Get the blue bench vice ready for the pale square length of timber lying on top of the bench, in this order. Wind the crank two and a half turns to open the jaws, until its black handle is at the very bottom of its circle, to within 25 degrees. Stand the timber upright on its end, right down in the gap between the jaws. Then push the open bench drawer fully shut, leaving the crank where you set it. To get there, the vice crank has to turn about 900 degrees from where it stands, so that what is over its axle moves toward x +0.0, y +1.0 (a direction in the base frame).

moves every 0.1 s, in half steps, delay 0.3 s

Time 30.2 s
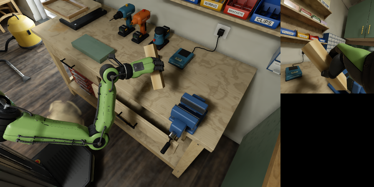C552 R516629388556563553580443483040t515517625i520573625m504571625r488569622e451668320

R578470406559528502500
R574488411555522500500m500488496
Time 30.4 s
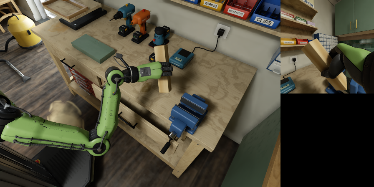C552 R524624379562555557578449464040t515517625i521573625m504571625r488569622e453664313

R567508420548516499500
R550528440532510499500
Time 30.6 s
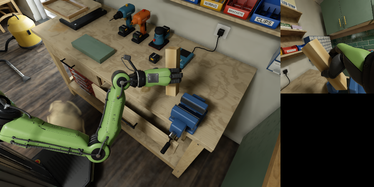C552 R533620370567543560574460446040t515517625i521573625m505571625r488569622e454660306

R533538463518504501500
R518540481506500501500
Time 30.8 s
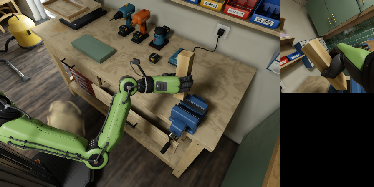C552 R541619361571532563570471435040t515517625i521573625m504571625r488569622e454657299

R509534491500498502500
R503520495
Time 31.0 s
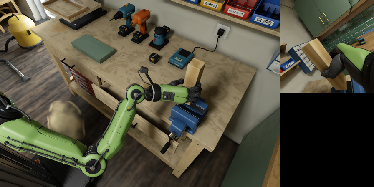C552 R546622356573525564568479430040t515517625i521573625m504571625r488569622e453656294

R500506498498500500500
hold
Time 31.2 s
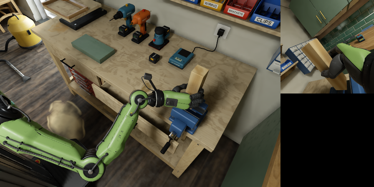C552 R548626354573524564569480430040t515517625i521573625m504571625r488569622e453656292

hold
hold
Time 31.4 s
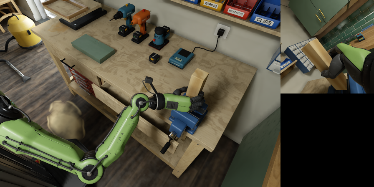C552 R548628354572525565569480430040t515517625i521573625m504571625r488569622e452656291

hold
R498498502
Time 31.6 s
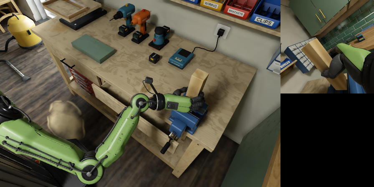C552 R548628354572525564569480430040t515517625i521573625m504571625r488569622e452656291

hold
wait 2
R504502501502500502500
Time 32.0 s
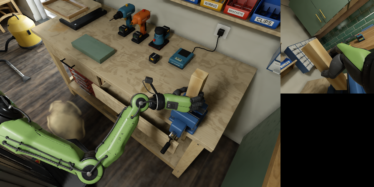C552 R548628354572525564569480430040t515517625i521573625m504571625r488569622e452656291

R510506503504500501500
R508508503
R504508501502500502500
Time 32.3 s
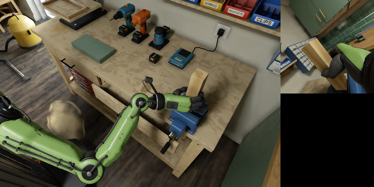C552 R548628354572525564569480430040t515517625i521573625m504571625r488569622e452656292

R500510498
R500514498502500502500
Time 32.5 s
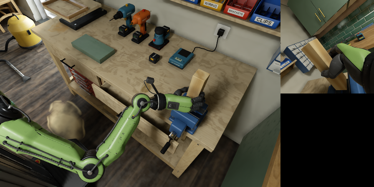C552 R550629354572525565569482430040t515517625i521573625m504571625r488569622e453657293

R502518498500500502500
R502522500501500504500
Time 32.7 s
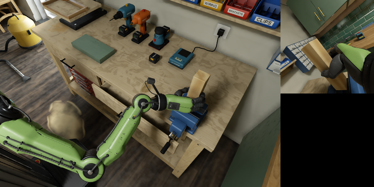C552 R550631354572525565569483430040t515517625i521573625m504571625r488569622e452657293

R502528500503500504500
R504532497503498504500
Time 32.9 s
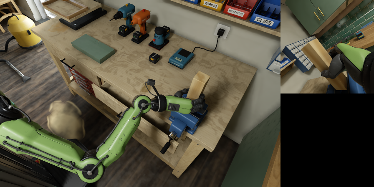C552 R550632354572525565570483430040t515517625i521573625m504571625r488569622e452657292

R504532497500496502500
R504530497
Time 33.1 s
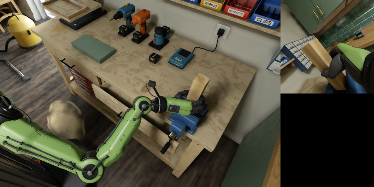C552 R551635354571526565570485430040t515517625i521573625m504571625r488569622e452658292

R502526498498496500500
R502520500498496500500
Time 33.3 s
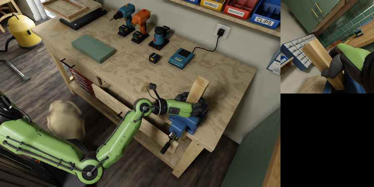C552 R551639353570526566571486431040t515517625i521573625m504571625r488569622e451659291

R500514500498496500500
R500510500
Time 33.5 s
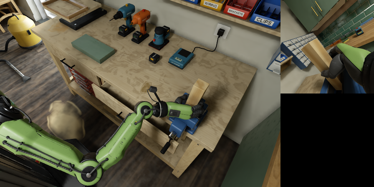C552 R551642353569527567572486432040t515517625i521573625m504571625r488569622e450659290

hold
hold
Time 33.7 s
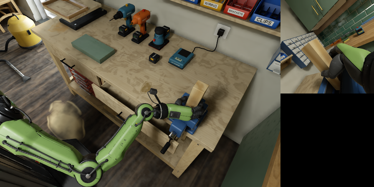C552 R552644353568527568573485433040t515517625i521573625m504571625r488569622e450659289

hold
R500504502t501533491i500482496m500491498r500496499
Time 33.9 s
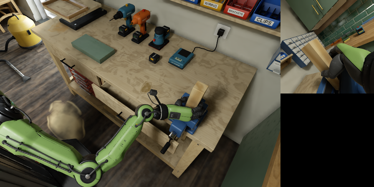C552 R552644353568527568573485433040t515517625i521573625m504571625r488569622e450659289

Rt500512498i500494499m500497499r500498500
Rt500499500i500501500m500501500r500501500
Rt500498500i499502500m500502500r500502500
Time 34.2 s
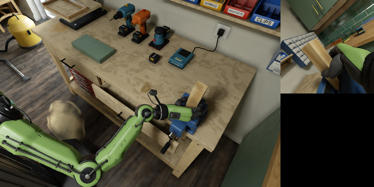C552 R552644353568527568573485433040t515517625i521573625m504571625r488569622e450659289

Rt500498500i500503500m500503500r500504500
R500500500t500497500i500504500m500504500r500505500
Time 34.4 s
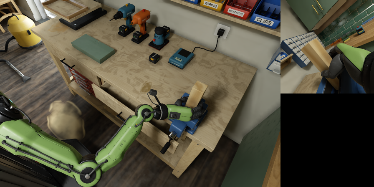C552 R551644353568527568573485433042t515516625i521573625m504572626r488570622e450659289

Rt500490499i500512500m500511500r500513500
Rt500488499i500514500m500514500r500515500
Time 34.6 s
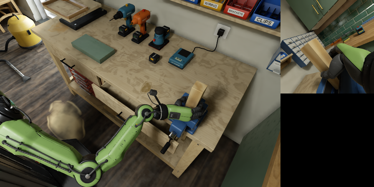C552 R552645353568527568573485433045t515514625i521575625m504573626r488572622e450660289

Rt500492500i500509500
Rt500498500
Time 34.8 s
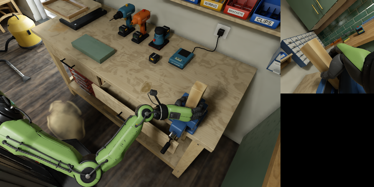C552 R552645353568527568573485433052t515511625i521579625m504577626r488577622e450660289

R498498498t500502500
R488494488496502499500
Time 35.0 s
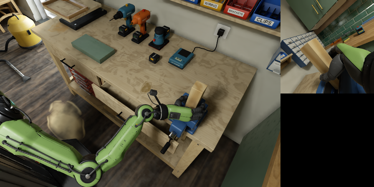C552 R552645353568527568573485433069t515503624i521588625m504586626r487587622e450660289

R478488475490508499500
R469484468488514502500
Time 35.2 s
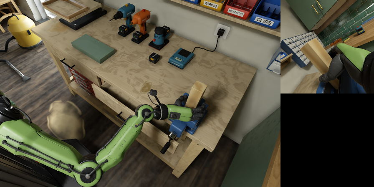C552 R552644353568527568573485433069t515504624i521588625m504588626r487588622e450659289

R465484465486518502500
R462484461486524504500
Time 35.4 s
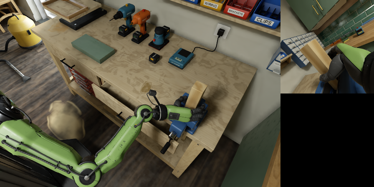C552 R550643350570529566571483432068t515505624i521588625m504588626r487588622e450657285

R460482459486528504500
R448486477476518503500
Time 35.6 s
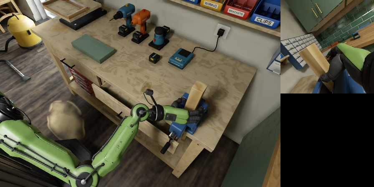C552 R546642346573533560567480429068t515505624i521588625m504588626r487588622e449652281

R437492501464504501500
R433502530453486499500
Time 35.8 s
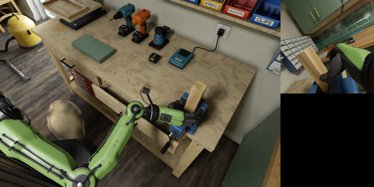C552 R542640342578537550560477423068t515505624i521588625m504588626r488588622e449648278

R441512553449470497500
R451520566449458495500
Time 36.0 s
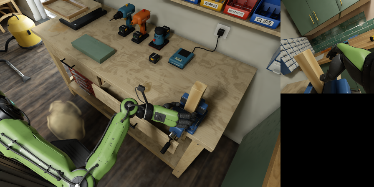C552 R536639341579542544558468425068t515505624i521588625m504588626r488588622e449644275

R459526570451454495500
R468530571455450494500
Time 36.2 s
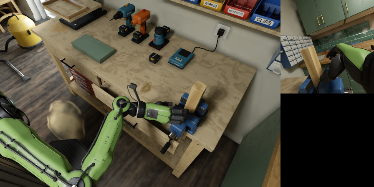C552 R529640346576549543564455438068t515505624i521588625m504588626r488588622e449640273

R474536570461446495500
R479544568465444497500
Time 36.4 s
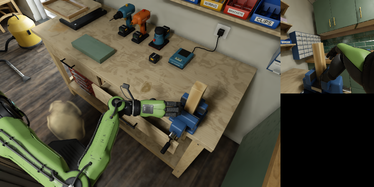C552 R525643353570556545572444459068t515505624i521588625m504588626r488588622e449635271

R482548561469442498500
R485552551476440499500
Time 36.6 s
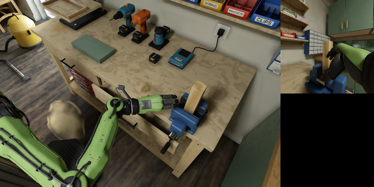C552 R521647360562561549576438481068t515505624i521588625m504588626r488588622e449632271

R485552538482440501500
R485554524488442502500
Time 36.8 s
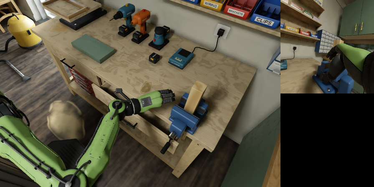C552 R519652366552567553577436505068t515505624i521588625m504588626r488588622e449630270

R483552510494444503500
R479552495499446504500
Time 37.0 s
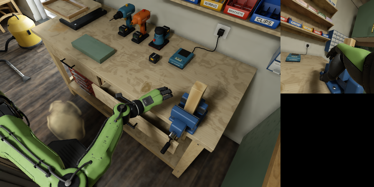C552 R517657371540571558573437525068t515505624i521588625m504588626r488588622e449629270

R475552481503450506500
R469554468505452507500
